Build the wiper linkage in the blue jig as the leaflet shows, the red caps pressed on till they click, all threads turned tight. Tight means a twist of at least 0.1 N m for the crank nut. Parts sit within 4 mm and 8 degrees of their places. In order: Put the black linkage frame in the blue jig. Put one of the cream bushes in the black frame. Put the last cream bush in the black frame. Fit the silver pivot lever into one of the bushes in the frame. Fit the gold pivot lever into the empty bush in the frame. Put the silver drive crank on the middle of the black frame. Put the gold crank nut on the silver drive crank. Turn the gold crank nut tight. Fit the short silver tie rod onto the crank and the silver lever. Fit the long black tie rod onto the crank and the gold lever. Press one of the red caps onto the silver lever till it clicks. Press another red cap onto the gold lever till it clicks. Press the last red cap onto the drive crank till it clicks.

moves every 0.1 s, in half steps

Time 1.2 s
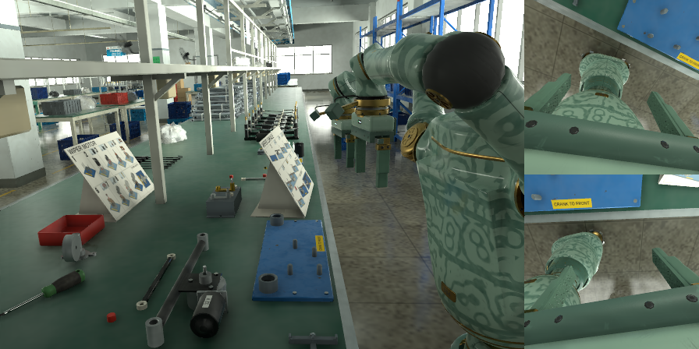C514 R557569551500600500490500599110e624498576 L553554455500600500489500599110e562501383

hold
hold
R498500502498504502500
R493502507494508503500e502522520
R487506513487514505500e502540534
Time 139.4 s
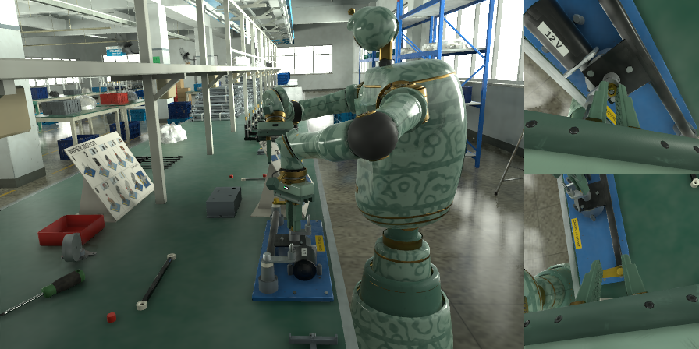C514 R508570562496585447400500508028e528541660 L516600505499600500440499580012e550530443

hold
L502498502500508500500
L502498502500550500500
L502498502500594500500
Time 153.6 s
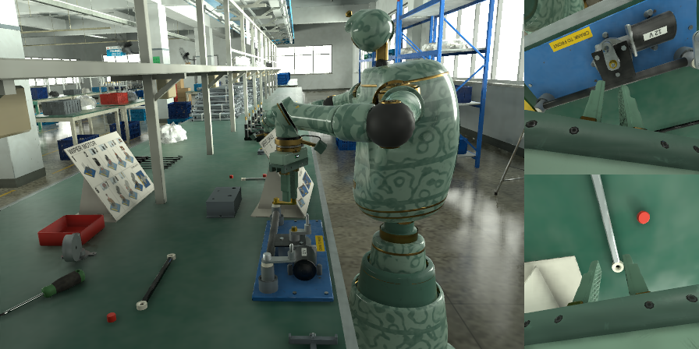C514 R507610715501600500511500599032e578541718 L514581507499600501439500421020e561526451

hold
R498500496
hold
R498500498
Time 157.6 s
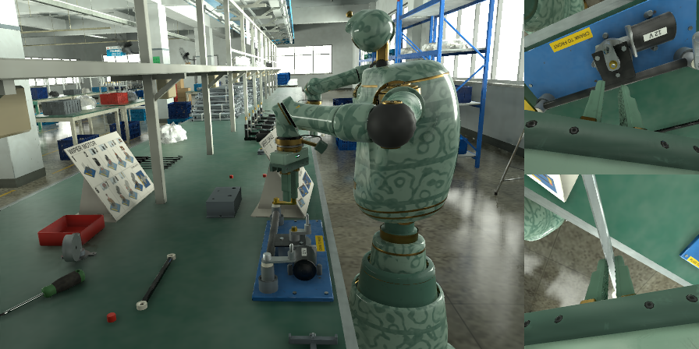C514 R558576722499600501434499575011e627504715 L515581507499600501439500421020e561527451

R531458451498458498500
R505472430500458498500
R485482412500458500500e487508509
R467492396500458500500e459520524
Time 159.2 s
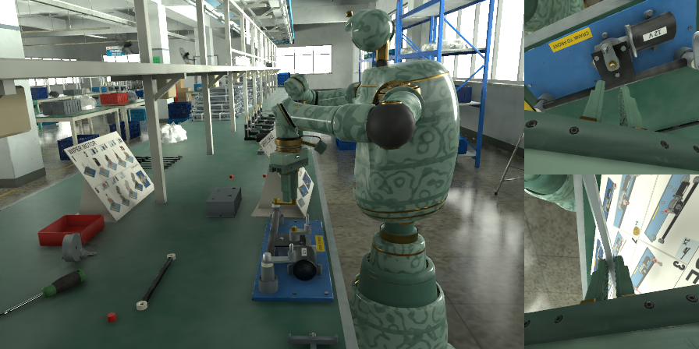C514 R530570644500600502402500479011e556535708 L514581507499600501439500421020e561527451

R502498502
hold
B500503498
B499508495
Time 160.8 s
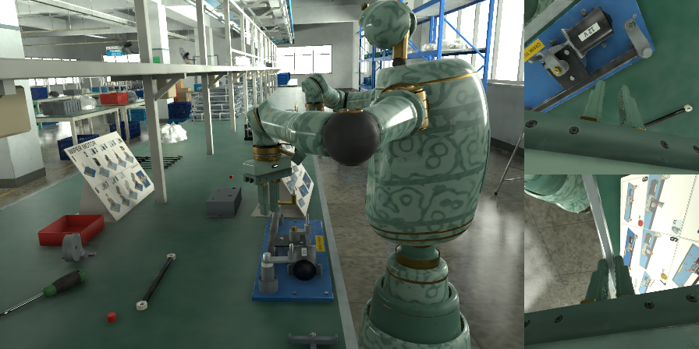C514 R544570612500600502400500501011e582535672 L499581481499600501424500435020e535526418

B492555465
B492556465
B492555465
B493554465
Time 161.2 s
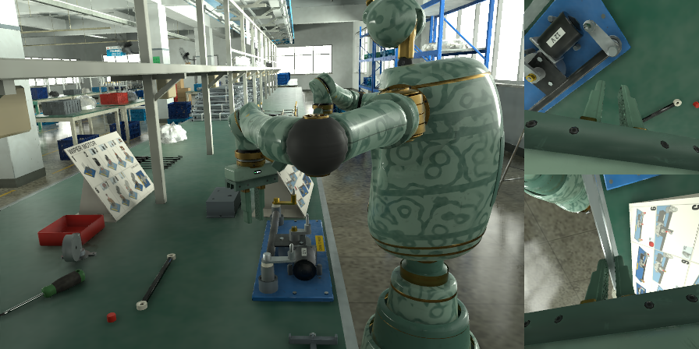C514 R549570595500600502401500511011e592535650 L490581470499600501417500444020e519526403

B493553466
B493551467
B493548469
B494545471
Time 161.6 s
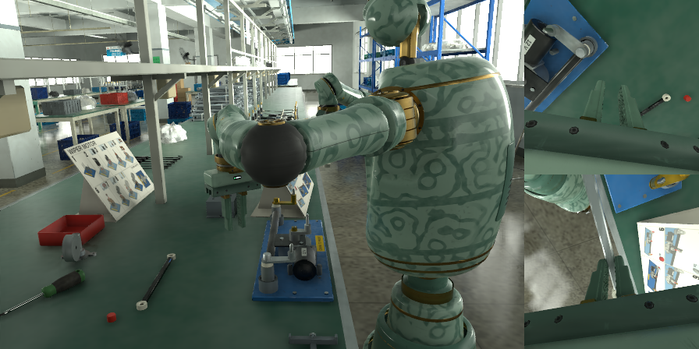C514 R551570579500600502402500521011e600535630 L481581460499600501412500452020e503527391

B494541474
B494538476
B495533479
B496528482
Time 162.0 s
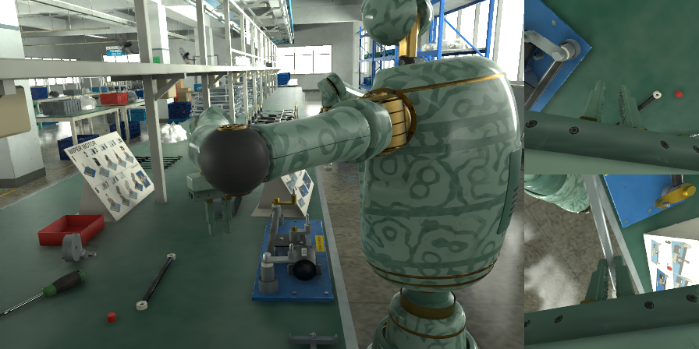C514 R551570568500600502404500527011e604535614 L473581454500600501409500458020e490527383

B497523485
B497518488
B498513492
B499507496
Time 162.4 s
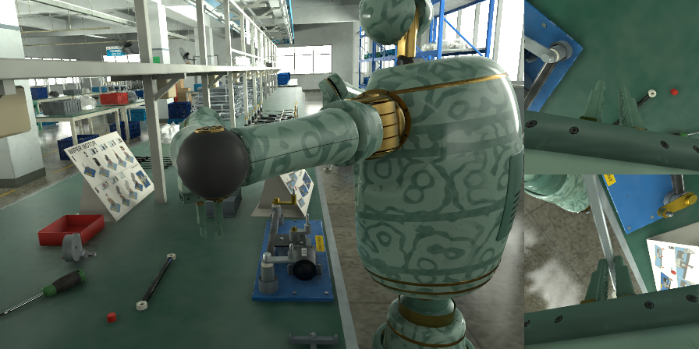C514 R551570562501600502405500530011e606535606 L470581451500600501408500461020e483527380

hold
hold
hold
hold
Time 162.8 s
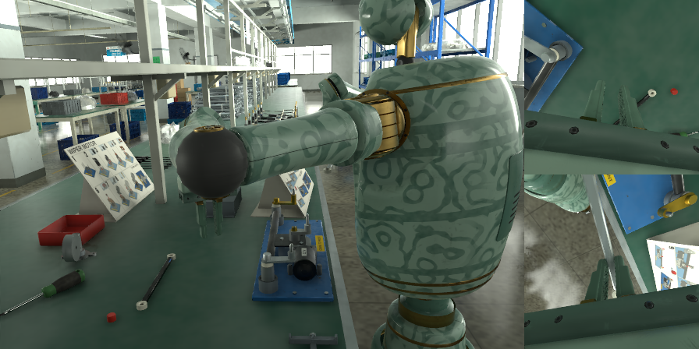C514 R551570563500600501405500530011e606535606 L470581452500600501408500461020e483527380

hold
hold
hold
R483510454
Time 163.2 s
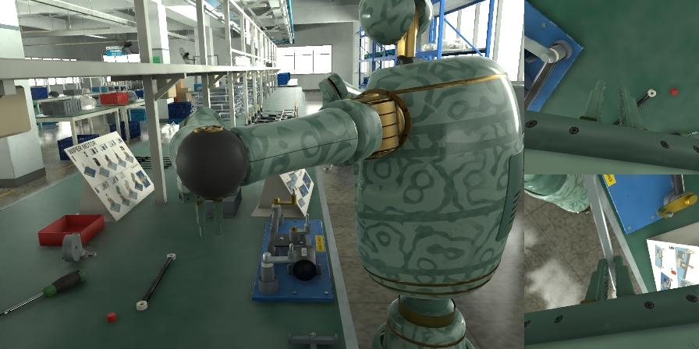C514 R551570562500600501405500531011e606535606 L470581452500600501408500461020e483527380

R461522408
R452528384e371516467
R454528385e372520453
R455526387e377522441
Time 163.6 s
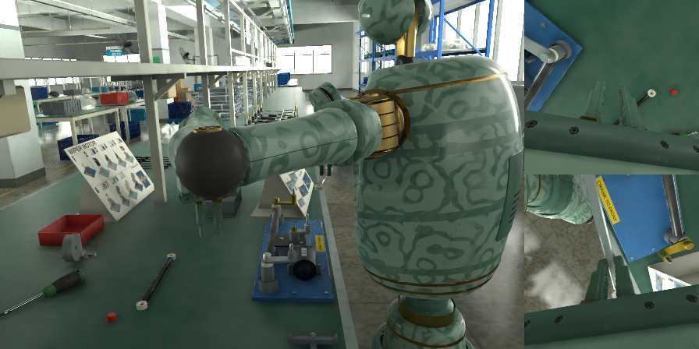C514 R541576538501600502405500530011e581537599 L470581451500600501408500461020e483526380

R455526387e384520432
R454528385498500500500e392520420
R454528385e403522411
R454528385e413526405
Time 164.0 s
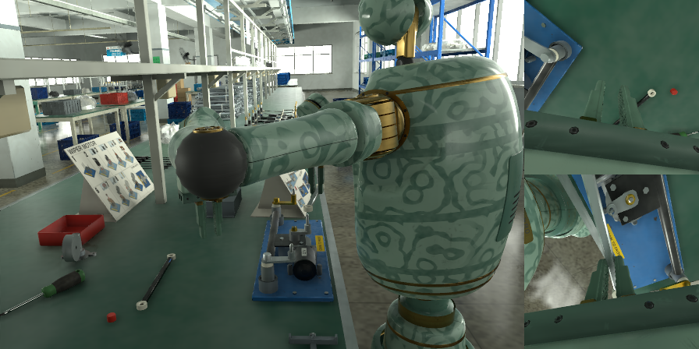C514 R532582514501600502405500530011e558541583 L470581451500600501408500461020e483527380

R454528385e426526400
R454528385e436528395
R457524393e450526400
R473516431
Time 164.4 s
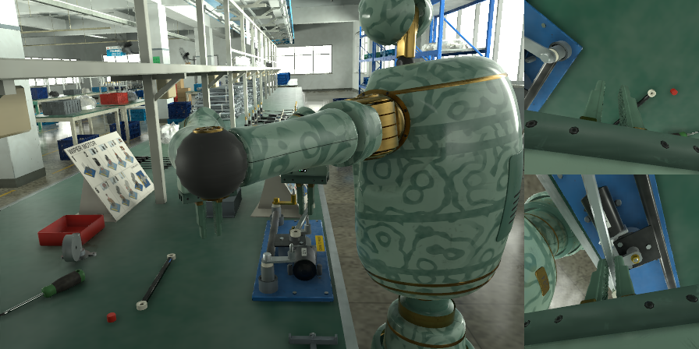C514 R523588491501600502405500530011e544546561 L470581451500600501408500461020e483527380

hold
R500500498
hold
hold
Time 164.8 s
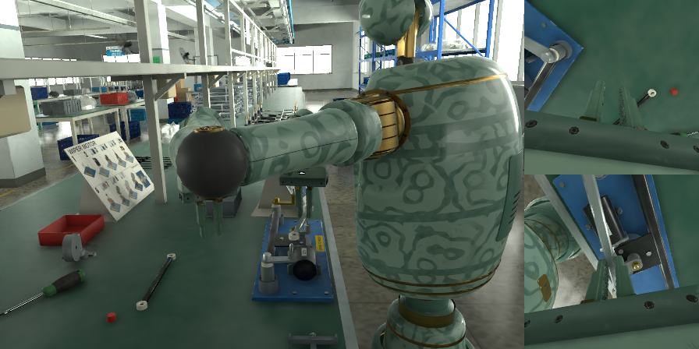C514 R522588490500600501405500530011e543547558 L470581452500600501408500461020e483527380

R494502499
R492508503498502500500
R494510503
R498512502
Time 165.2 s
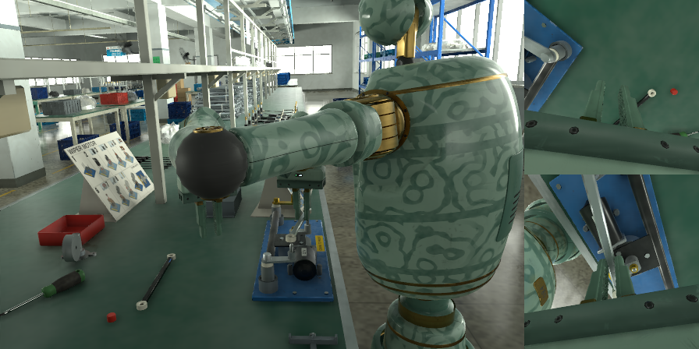C514 R521590491500600501405500531011e543548558 L470581451500600501408500461020e483527379

R500512500
R502512500
R502514500
R502516500
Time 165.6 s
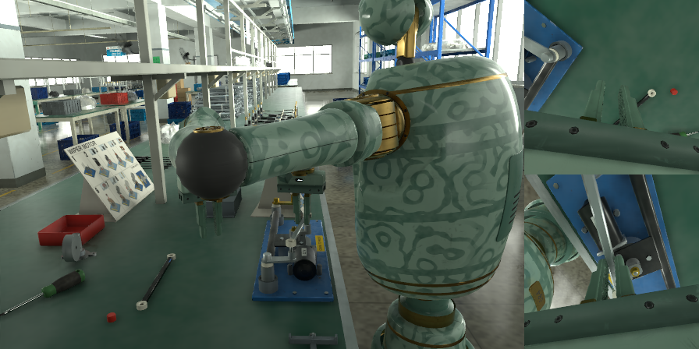C514 R521593491500600500405500531011e544551558 L470581451500600501408500461020e483527379

R500516500
R500518500
R500518500
R500518500
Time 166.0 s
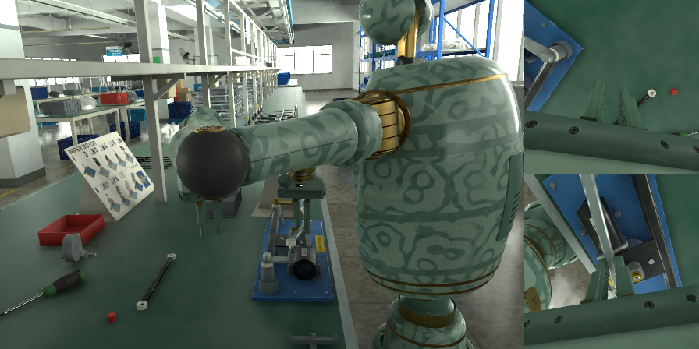C514 R521596491500600500405500531011e546554558 L470581452500600501408500461020e483527380

R500514500
R500516500
R500518500e505518492
hold
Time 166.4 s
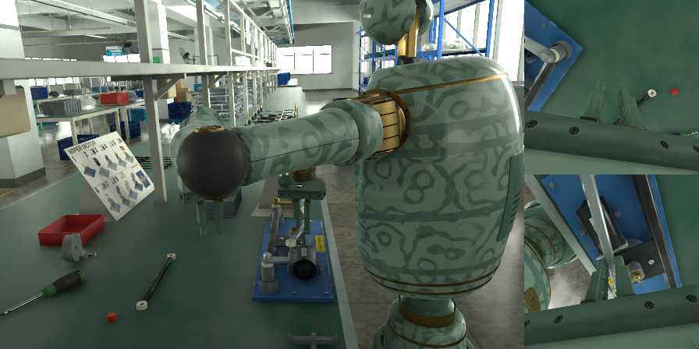C514 R521596491500600500405500531011e546554558 L470581451499600501408500461020e483527380

hold
R500502500
R500486500
R500472500
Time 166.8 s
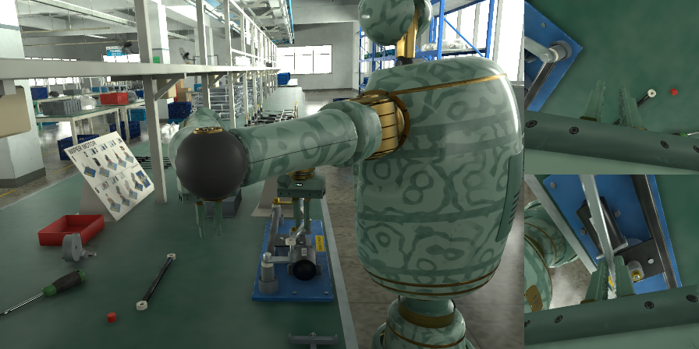C514 R521595491501600500405501531011e545554558 L469581451500600501408500461020e483527380

R500462500
R500460500
R500464500e490472499
R502476498e494486497
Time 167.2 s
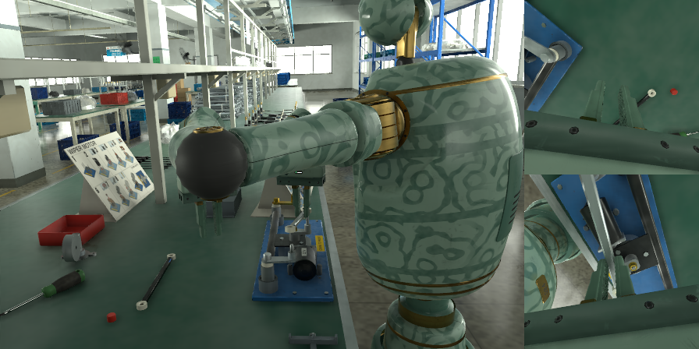C514 R521587491500600501405500531011e543547559 L470581451500600501408500461020e483527379

R502490498
hold
hold
hold
R500502502506498497500
